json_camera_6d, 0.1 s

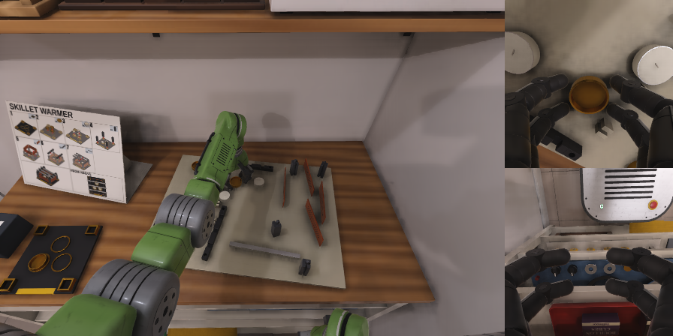R 190 495 661, 0 65 76, -100 0 0, 34, tips 19 -25 130, 18 25 131, -18 25 131, -18 -25 130. L -61 46 871, 0 66 75, -86 39 -33, 44, tips 19 30 147, 18 -30 147, -18 -30 147, -18 30 147. Base. Head 0 49. Camera 1591, 0 -66 -75
{"right": {"position": [0.190, 0.495, 0.661], "rotation": [0.002, 0.756, -0.655, -1.000, 0.003, 0.001], "gripper": 0.034, "thumb": [0.019, -0.025, 0.130], "index": [0.018, 0.025, 0.131], "middle": [-0.018, 0.025, 0.131], "ring": [-0.018, -0.025, 0.130]}, "left": {"position": [-0.061, 0.046, 0.871], "rotation": [0.510, 0.646, -0.568, -0.860, 0.386, -0.333], "gripper": 0.044, "thumb": [0.019, 0.030, 0.147], "index": [0.018, -0.030, 0.147], "middle": [-0.018, -0.030, 0.147], "ring": [-0.018, 0.030, 0.147]}, "base": [0.000, 0.000, 0.000], "head": [-0.001, 0.851]}

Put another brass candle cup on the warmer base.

{"right": {"position": [0.190, 0.495, 0.662], "rotation": [0.002, 0.756, -0.655, -1.000, 0.003, 0.001], "gripper": 0.034, "thumb": [0.019, -0.025, 0.130], "index": [0.018, 0.025, 0.131], "middle": [-0.018, 0.025, 0.131], "ring": [-0.018, -0.025, 0.130]}, "left": {"position": [-0.061, 0.047, 0.872], "rotation": [0.510, 0.645, -0.569, -0.860, 0.387, -0.332], "gripper": 0.034, "thumb": [0.019, 0.024, 0.147], "index": [0.018, -0.025, 0.147], "middle": [-0.018, -0.025, 0.147], "ring": [-0.018, 0.025, 0.147]}, "base": [0.000, 0.000, 0.000], "head": [-0.003, 0.851]}
